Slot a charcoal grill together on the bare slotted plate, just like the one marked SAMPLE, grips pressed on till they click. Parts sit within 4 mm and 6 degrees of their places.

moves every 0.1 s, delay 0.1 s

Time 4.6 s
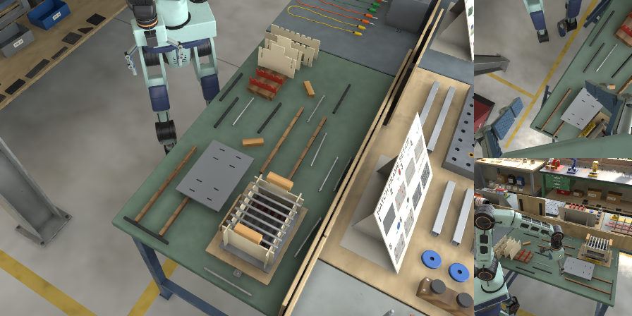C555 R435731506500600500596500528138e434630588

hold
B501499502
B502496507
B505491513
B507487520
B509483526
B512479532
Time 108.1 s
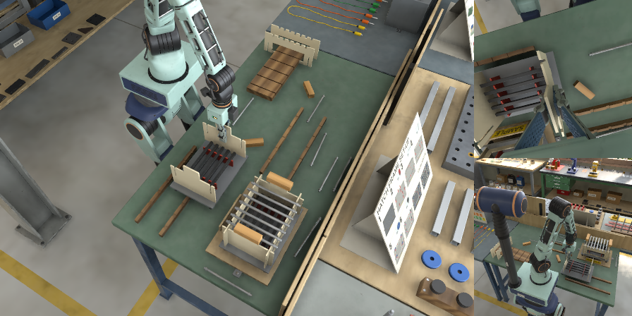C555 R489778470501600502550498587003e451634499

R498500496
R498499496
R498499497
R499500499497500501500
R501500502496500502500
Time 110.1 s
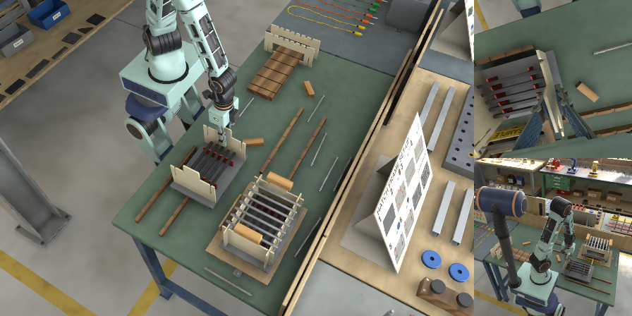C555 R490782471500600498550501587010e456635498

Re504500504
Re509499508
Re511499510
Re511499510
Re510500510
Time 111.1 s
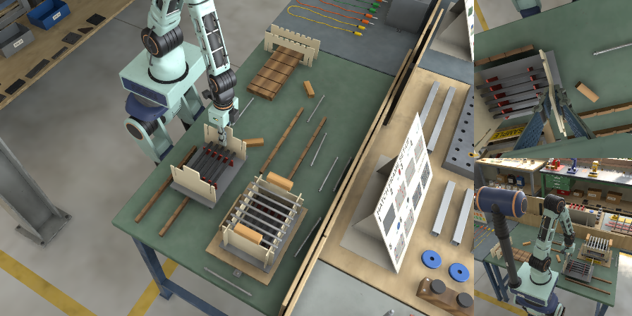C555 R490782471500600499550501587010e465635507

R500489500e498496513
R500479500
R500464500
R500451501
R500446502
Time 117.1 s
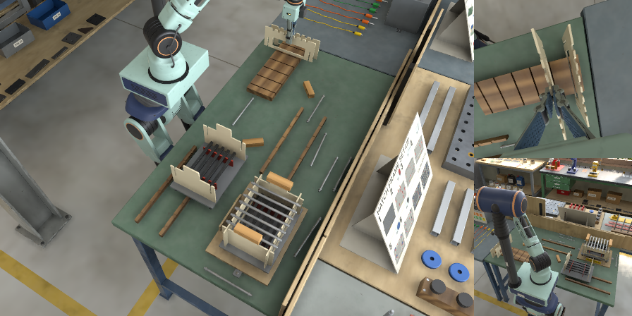C555 R557773604500600501551499586003e497656559

R489460466500508500500
R487473456500511500500
R485482450500512501500
R484487447500513501500
R483489446499513501500
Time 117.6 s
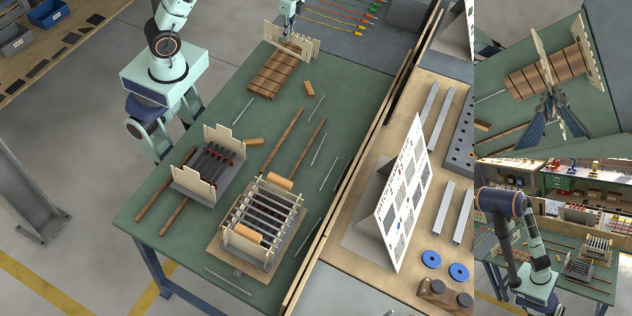C555 R550760581501600501567499574003e483642546

R482490448499513501500
R482490448499513501500
R481490448500514501500
R481490448500514500500
R480490449499513500500
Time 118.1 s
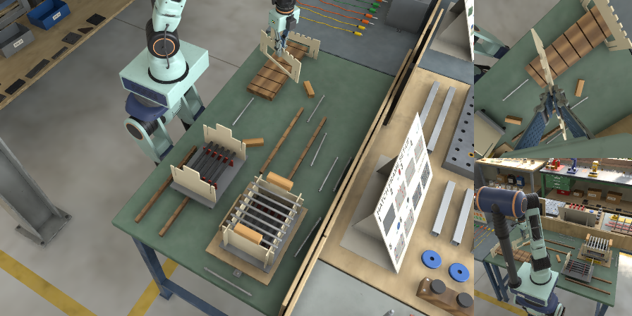C555 R540755552501600502584499555003e470634535

R478489450499513501500
R478489451499513501500
R477490449499514501500
R475490450499514501500
R474490451500514500500
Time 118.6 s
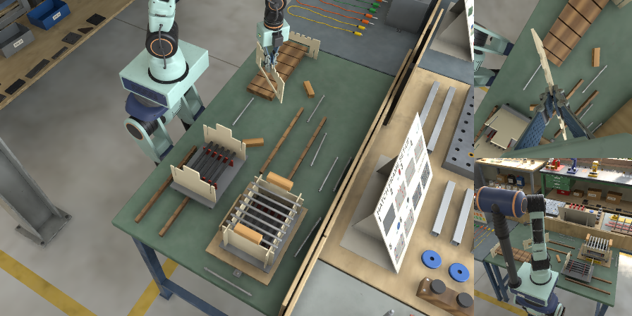C555 R528750525500600501595500532003e456629529

R474489452500514500500
R473490453499514501500
R471490453499514501500
R469490454499514501500
R468490456499514501500
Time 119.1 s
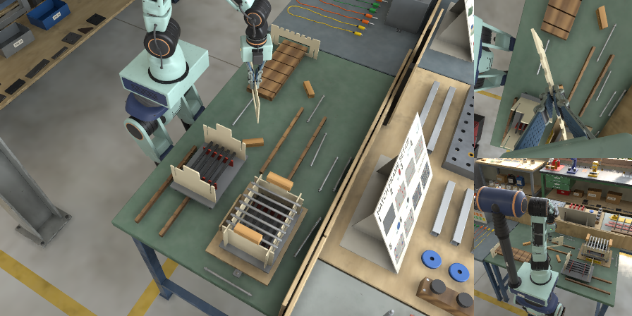C555 R512745500500600501600500506003e443628527

R466490457499514501500
R464490457499514500500
R463490460499514500500
R461490461499514501500
R460490464499514501500
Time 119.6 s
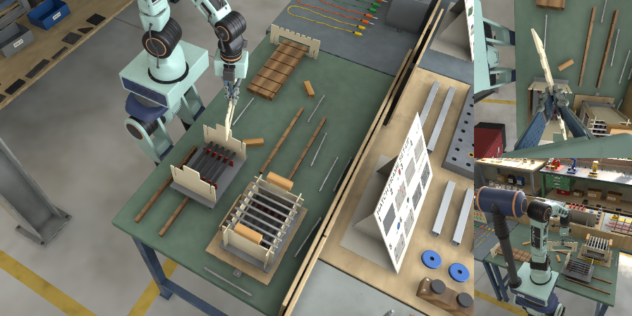C555 R493740477501600501598500479003e434628527

R457490465500514501500
R455491468500513501500e487501500
R454494471499513501500
R455501475499513501500
R465519482499510501500
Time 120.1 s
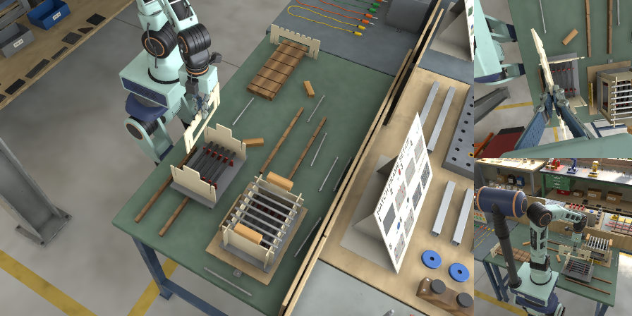C555 R468738461501600501589500455003e429628528

R478536489499505501500
R490536495500502501500
R497524498500501501500
R500511500
R500503500
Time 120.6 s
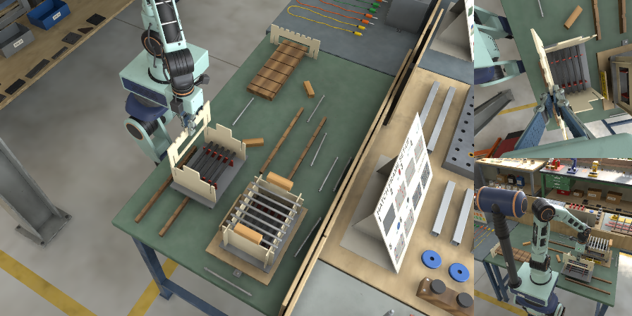C555 R462753458500600501587501450003e439628522

hold
hold
R499505500500500499500
R498512500499500499500
R498516499
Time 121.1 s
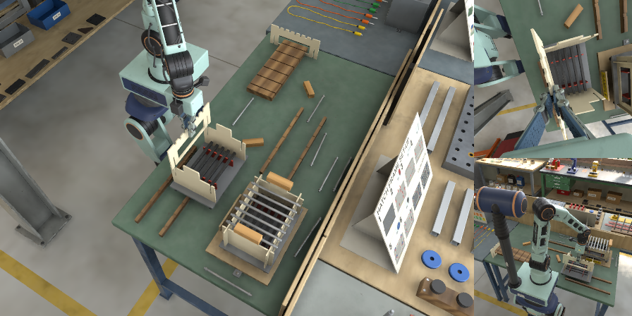C555 R462756457501600500587499450003e441628521

R499518500
R500523500
R500528500
R500523500
R500514500
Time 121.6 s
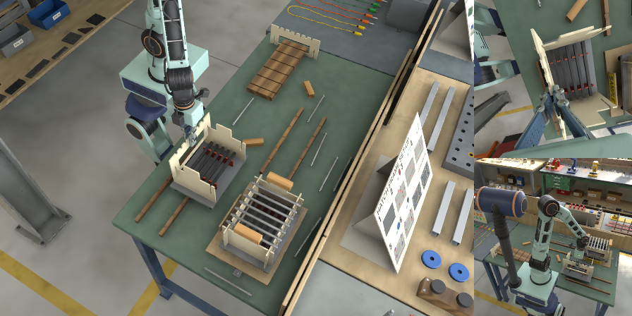C555 R462769457500600500587500450003e453631513

R500506500
hold
hold
hold
R501504500
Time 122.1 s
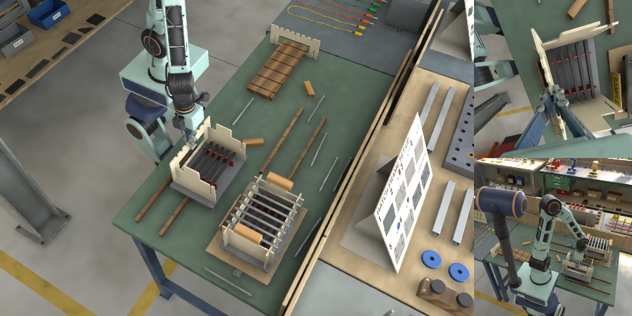C555 R462770457500600500587500450003e455631511

R501510500
R501518500500500499500
R500521500
R500518499
R500512500500500500510
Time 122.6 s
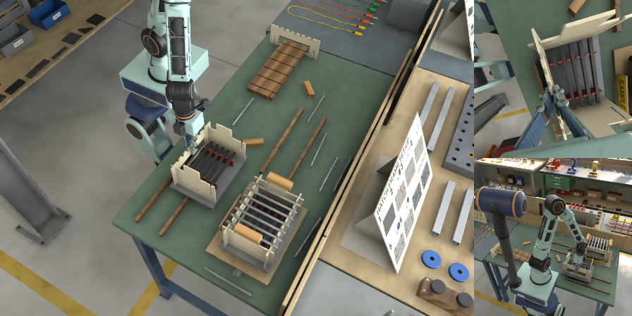C555 R462780458502600500587499450003e461635503

R500505500
hold
hold
R500499501
R500491501
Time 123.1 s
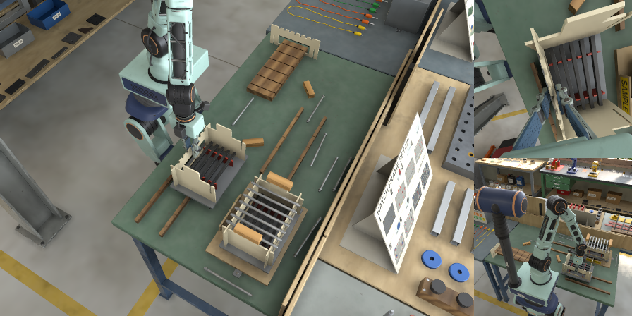C555 R462781457502600499587498450016e461635502

R500480500
R500465500
R502453501
R508449505501498501500
R516452509501495501512
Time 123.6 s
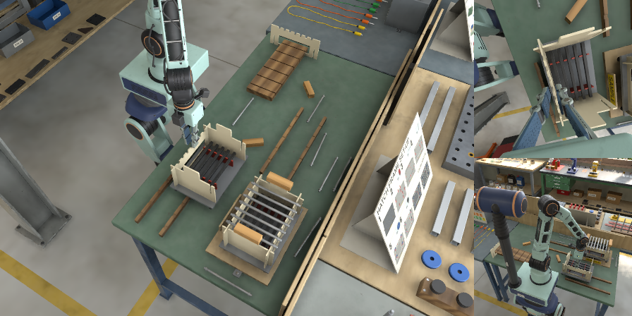C555 R463761458502600499587498451016e446629518

R529468517500492501500
R541486524500490501500
R547498529501488500500
R547502532501487500500
R544504534500487500500
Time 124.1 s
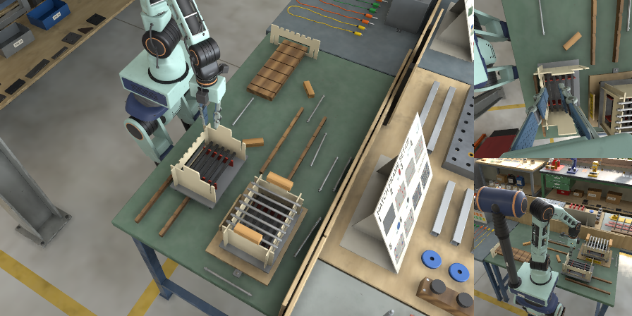C555 R484753471500600499595499469028e439628524

R543504536500487499500
R542504538501487499500
R540504539501487499500
R539504541501486499500
R537504543501487499500
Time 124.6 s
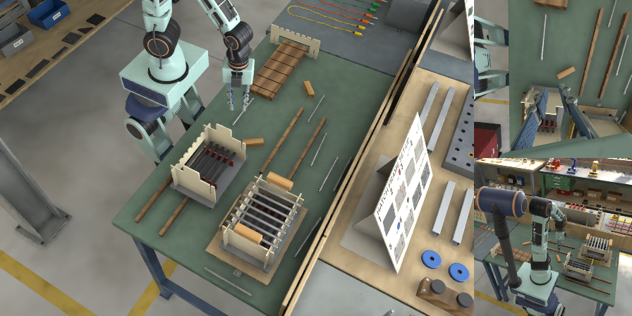C555 R506755492500600499600500493028e447628525

R534504544501487499500
R534504545500487499500
R532504545500487499500
R531504546501487500500
R530504548501486500500
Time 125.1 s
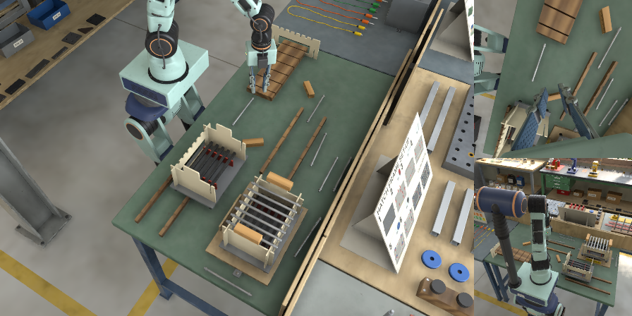C555 R524758517500600499599500517028e458630529

R528504549501486499500e521506514
R526504549501487499500
R525504549501488499500
R525505548501488499500
R524505550501487500500
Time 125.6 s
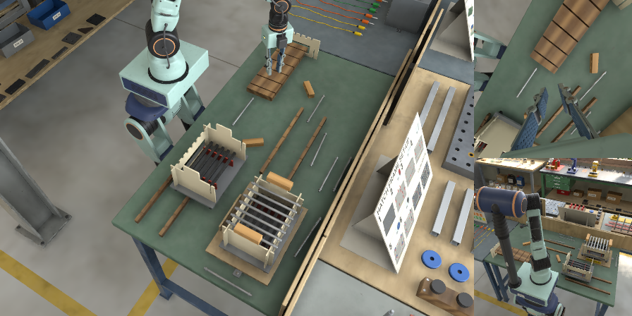C555 R538760543501600499591500541028e470634537

R522504551500487500500
R521504551500487499500
R521504552501487499500
R520504551501488500500
R519504551501488500500
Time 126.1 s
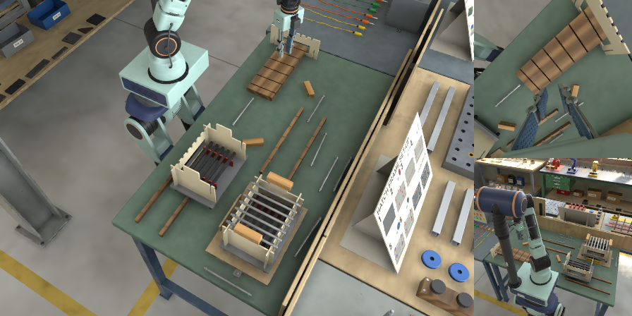C555 R549762571500600499579501561028e482641547

R519504552501488499500
R518505554500488499500
R517505552500488499500
R517504553501487499500
R517505552501488500500
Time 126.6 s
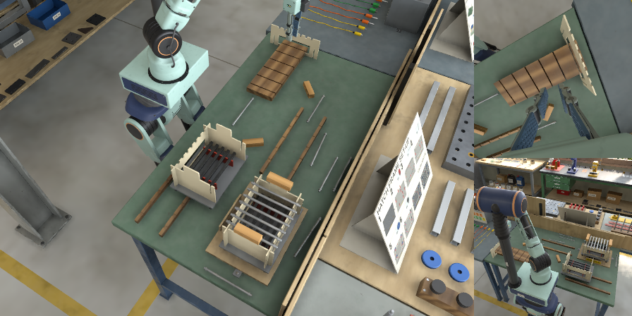C555 R559764600500600499563500578028e493653560

R517508551501488500500
R516512546500489499500
R510516530500493499500
R504518513
R501511502
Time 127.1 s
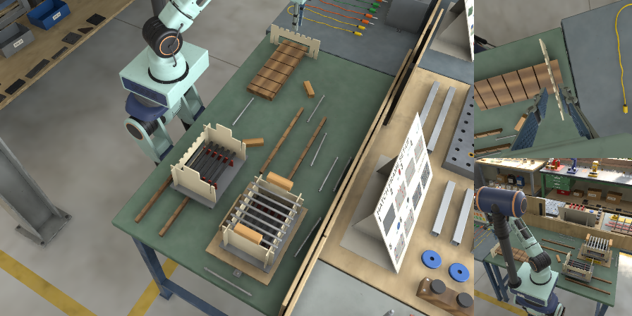C555 R565771619500600499550501587028e500668571

hold
R500500500
hold
R500502499501500500500
R499507499
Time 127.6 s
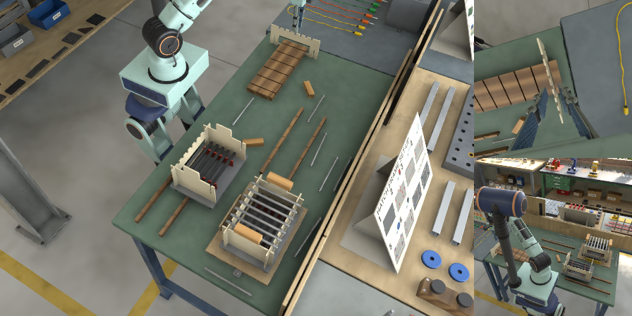C555 R565773619500600500550500586028e500668571

R499515499501499500500
R499526500
R500532500
R501526500
R500516500
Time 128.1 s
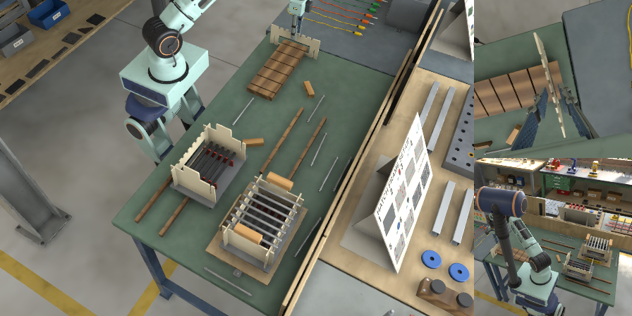C555 R565785619500600501550500587028e503673572

R500507500
hold
hold
R500500500500500500472
hold
hold
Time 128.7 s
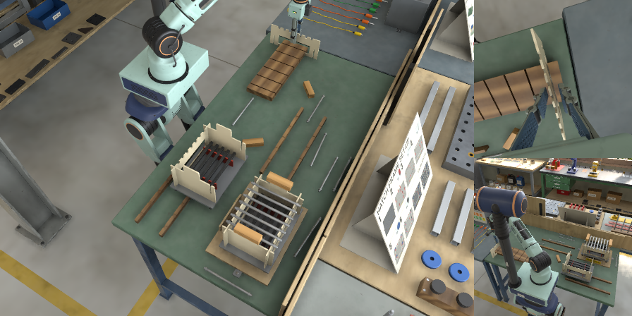C555 R565787619500600501549499587026e504674572

hold
hold
hold
hold
hold
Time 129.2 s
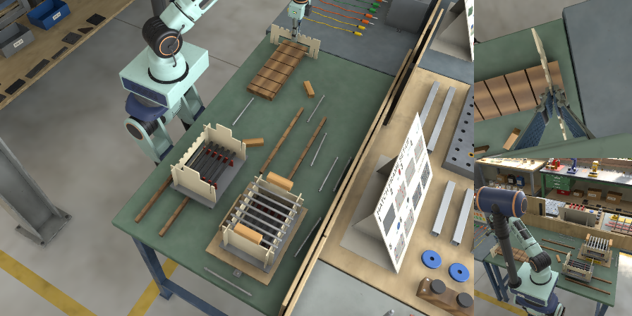C555 R565787619500600501550499587003e504674572

R500498500
R500490500
R500479499
R498463496501501500500
R496451490501503499500
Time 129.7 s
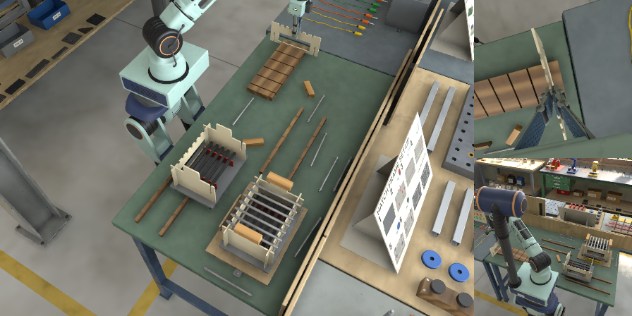C555 R564779619500600501550499587003e502669570

R491452477500506500500
R485461465500509500500
R481476456500511501500
R480486451499512501500
R479492448499513501500
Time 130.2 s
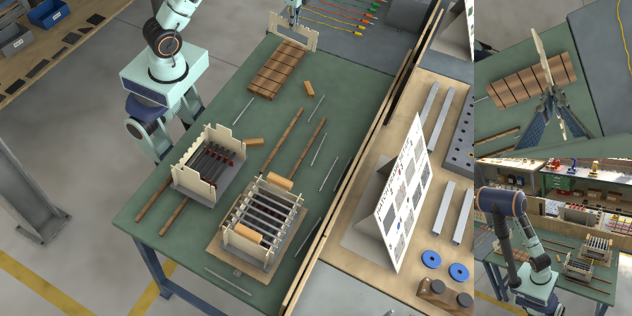C555 R557762600501600501564498577003e490650558

R479493447499513501500
R479493448500513501500
R479494449500513501500
R479494449499513501500
R479494448499513501500
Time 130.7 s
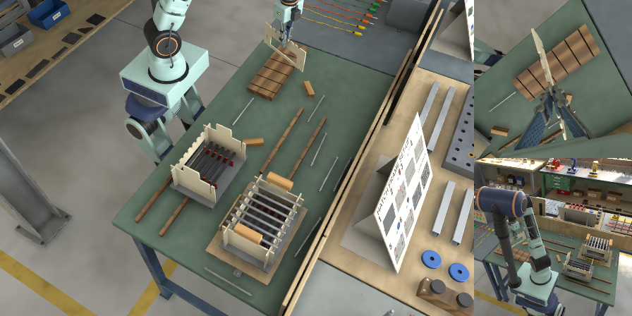C555 R546759571501600501581498559003e478639545

R478494448499513501500
R479494449499513501500
R479494450500513501500
R479494448500513501500
R479493448499513500500
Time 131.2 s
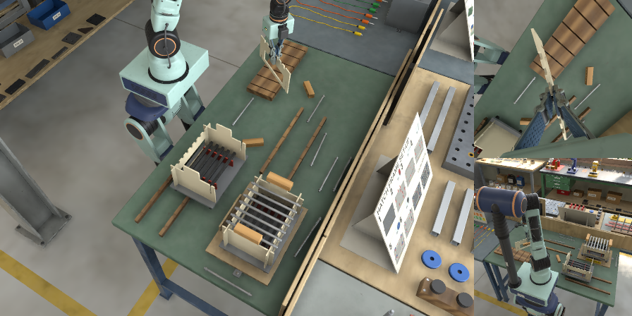C555 R534757543501600502593499537003e465632535

R479493449499512500500
R479494449499512501500
R479494449499513501500
R479494448499513501500
R479494448500513500500
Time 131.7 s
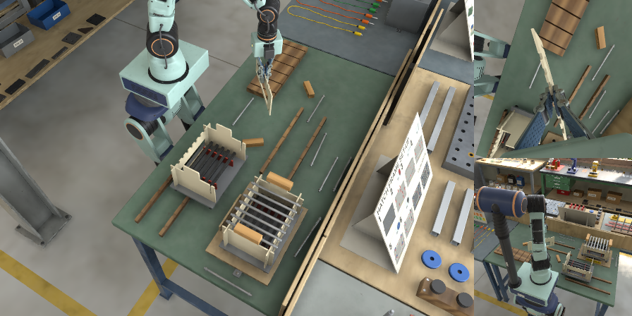C555 R523754515501600501599499514003e455629528

R479494448500513500500
R479494448499513501500
R479494449499513501500
R480494449499513501500
R480494449499513500500
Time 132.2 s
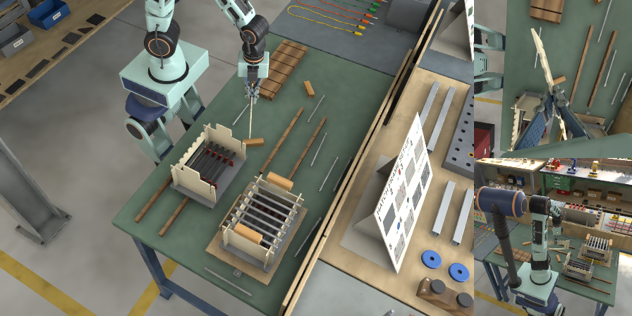C555 R512752487500600501599500489003e452629524

R479494448499513500500
R479494449499513501500
R479493449499513501500
R479494448499513500500
R479495448499513500500
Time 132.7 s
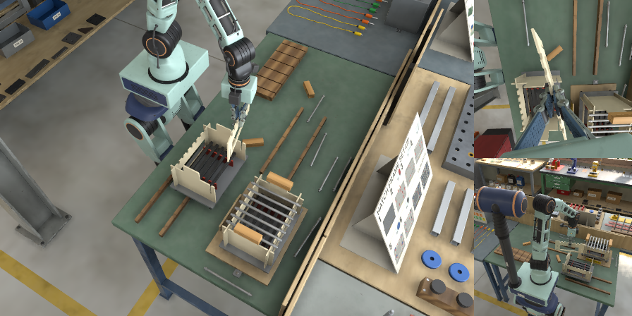C555 R500749459500600501594500465003e457630518

R480497449499513500500e522508483
R482501455499511501500e522510482
R488509471499507501500
R494515487
R499510498499501500500
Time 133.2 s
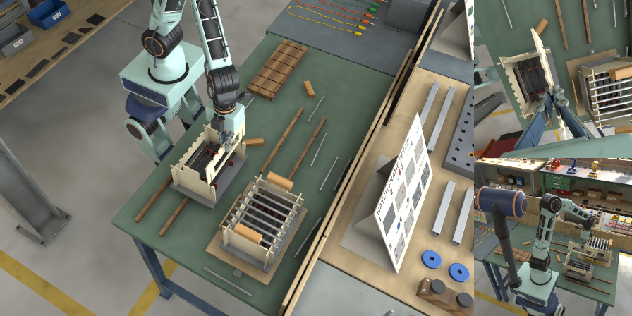C555 R492753440500600501587501450003e467635509

hold
hold
hold
R500505500499499500500
R500511501
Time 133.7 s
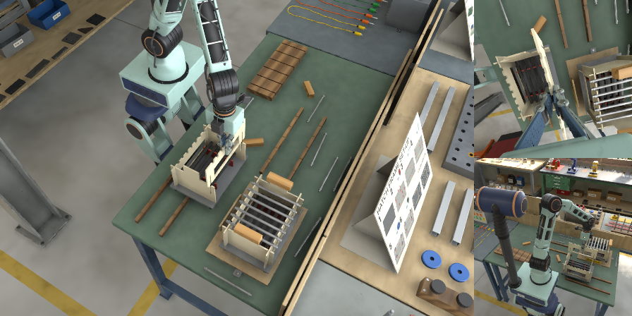C555 R492754440500600500587500450003e467635508

R500516501
R500517500
R500523500
R500526500
R500522500
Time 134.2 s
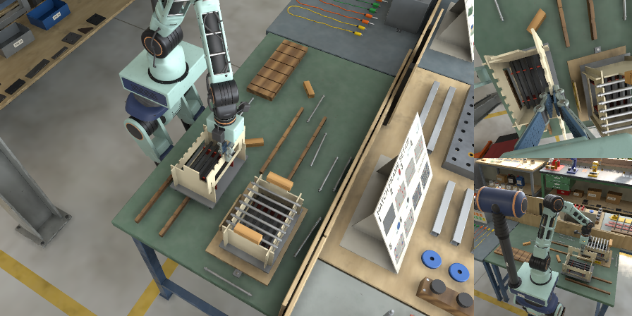C555 R493766440500600500587500451003e473639504

R500513500
R500506501
R500505500
hold
hold
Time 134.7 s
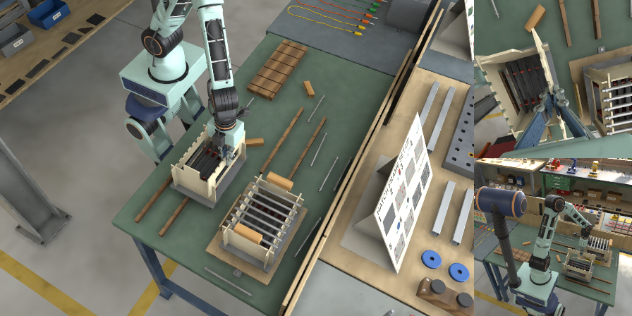C555 R493769440500600500587500451003e474640503

R499500499500501499500
R499496498501501499500
R499493498501501499500
R499491499501500498500
R500492500
hold
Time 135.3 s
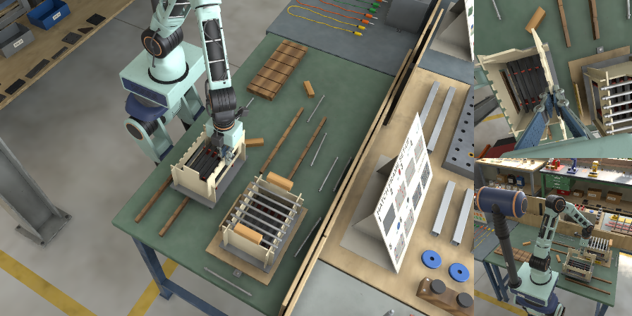C555 R492767440503600501587498451003e472639503

hold
hold
R500503500500501500500
R500506500501501500500
R500508501
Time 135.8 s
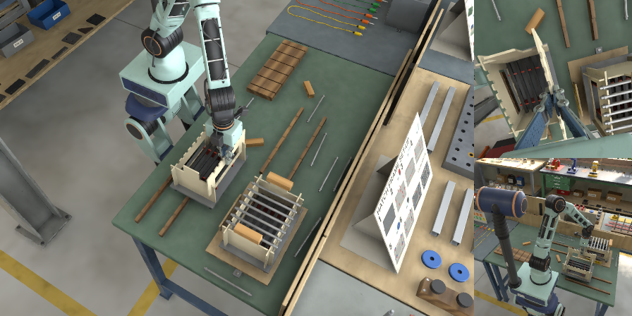C555 R492768440502600502587499450003e473640502

R500506500501501500500
R501504500
hold
hold
hold
R500505500
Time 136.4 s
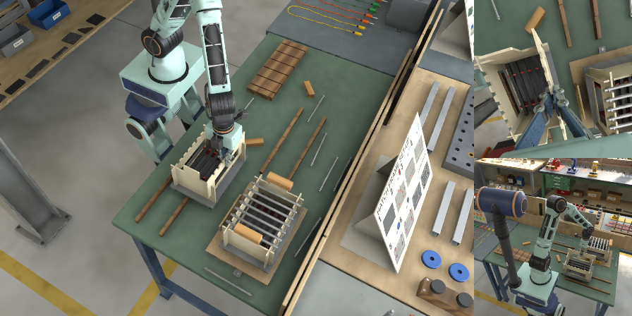C555 R492771440502600503586499450003e474641500

R500511500
R501518500
R501521500
R500518500
R500512500500500500510
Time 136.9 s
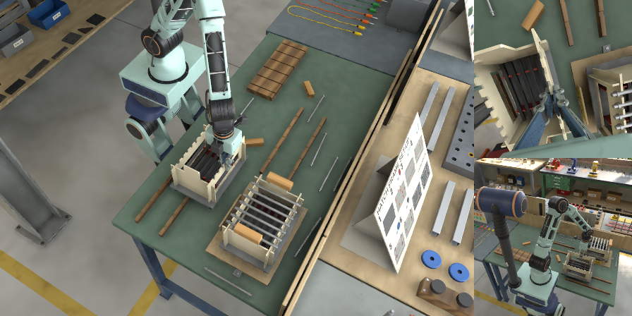C555 R492779440502600503586499450003e478645495

R500505500
hold
R500501500
R500499501
R500491500
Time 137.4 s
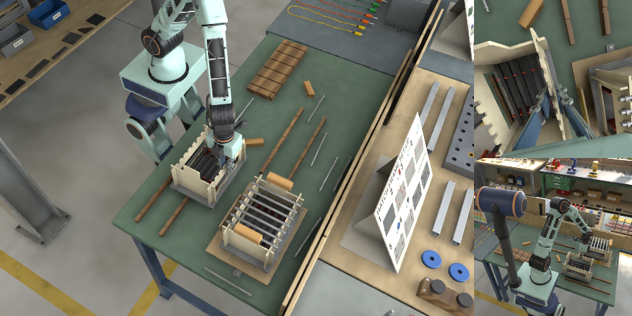C555 R492781440502600503586499450016e478645495

R499480500
R500464499
R504454499
R521463501
R538481503500500501516
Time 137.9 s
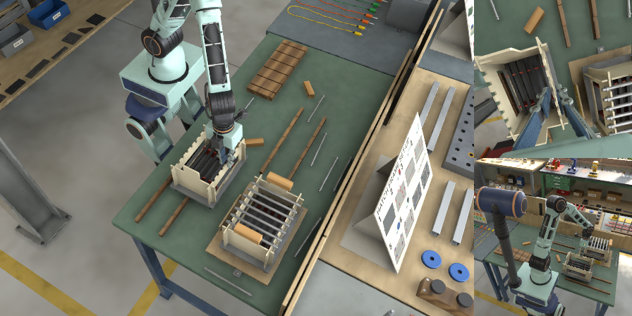C555 R494765440503600502586499449016e472639503

R550500504
R553513505
R553518505499500500500
R553518505
R555518506
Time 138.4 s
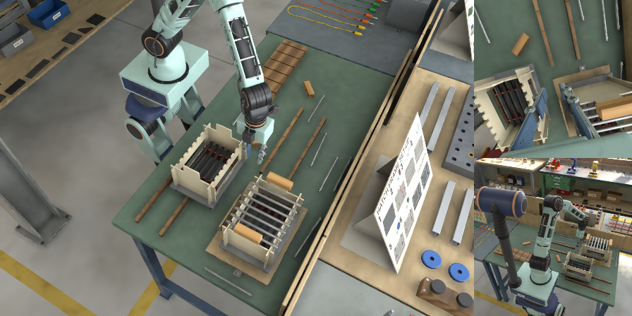C555 R521768442501600502586500449032e487647503

R554518505
R554518505499500500500
R553518505
R554518506
R553517504499499500500
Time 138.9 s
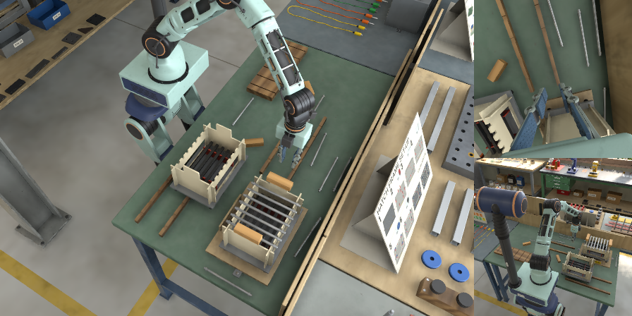C555 R550778445500600501586501449032e504663502

R553517504
R554519505
R550521505
R545523504499500499500
R530523502
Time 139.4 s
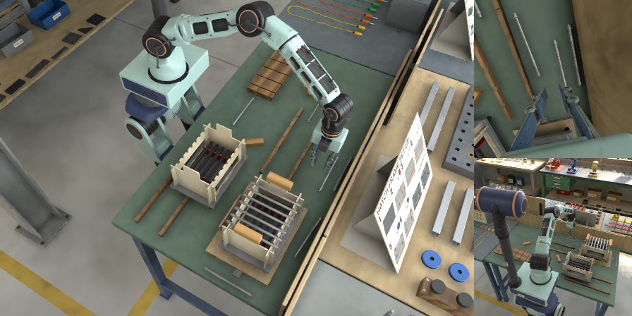C555 R578788448499600501587501450032e517687499

R512521500
R502512498
hold
hold
hold
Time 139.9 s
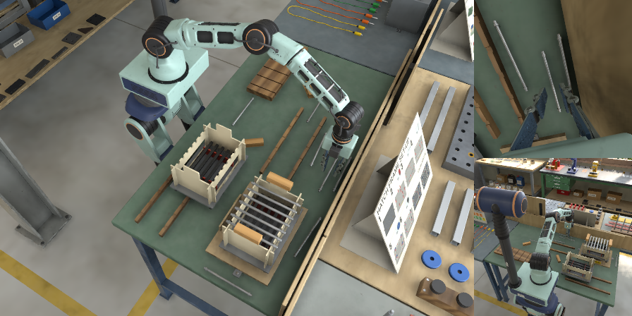C555 R583795449499600500587501450032e518693498

R502508502
R503515504500500499500
R503518503
R501515501
R500509499
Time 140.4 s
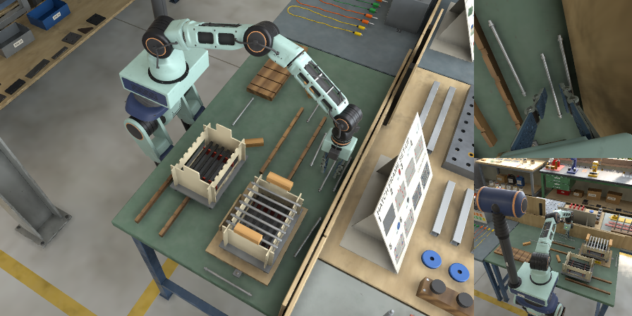C555 R584801450500600500587500450032e519697498

hold
hold
R500500500500500500468
hold
hold
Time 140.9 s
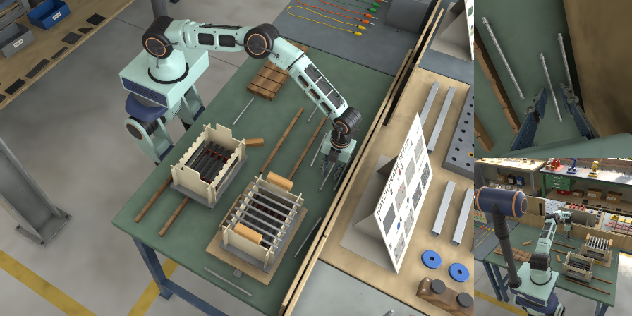C555 R584802450500600500587500450024e520697498

hold
hold
hold
R500498500
R499491500
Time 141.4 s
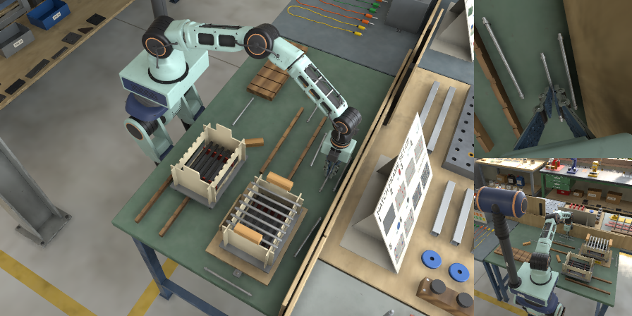C555 R584802450500600500587500450006e519697498

R498481500
R493467501501497500500
R487457502501494500500
R477455504501490499500
R468459506502486499500e479451511
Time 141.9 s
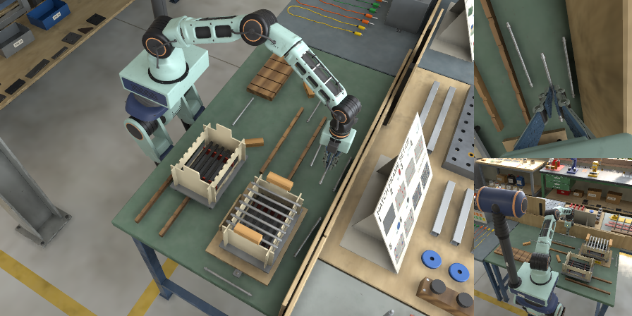C555 R578785450502600501591499458006e514680501

R462467506502483499500
R460474506502482500500
R460479506502481500500
R461480506502482499500
R460480507502481499500
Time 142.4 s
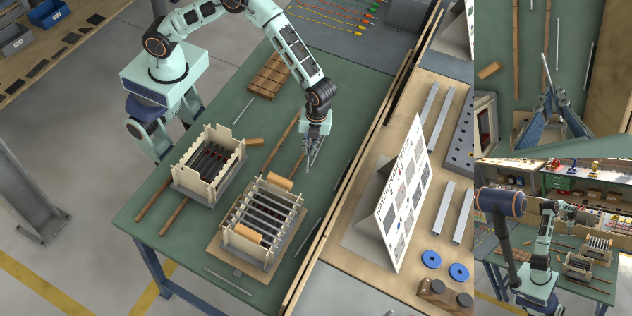C555 R558770454504600504599496490006e499657504

R460479506502482499500
R461479506502482499500
R461480506502482499500
R461480507502482498500
R460480506502482498500
